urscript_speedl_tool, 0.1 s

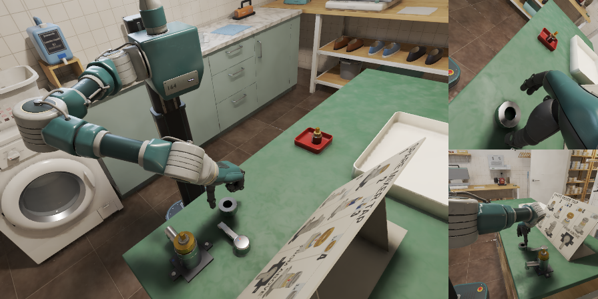R -64 533 485, -1 100 0, 69 1 72, 79, tips 15 -1 125, 24 93 126, 6 94 126, -10 40 66, -22 39 59. Camera 602, -8 62 78, 99 12 0

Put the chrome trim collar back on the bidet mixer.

speedl(in_tool([-0.004, 0.002, 0.095, 0.00, 0.00, 0.00]), a=5)
rq_move(65)
set_thumb([0.000, 0.000, 0.000])
set_index([0.000, 0.000, 0.000])
set_middle([0.000, -0.010, 0.000])
set_ring([0.000, 0.000, 0.000])
set_little([0.000, 0.000, 0.000])
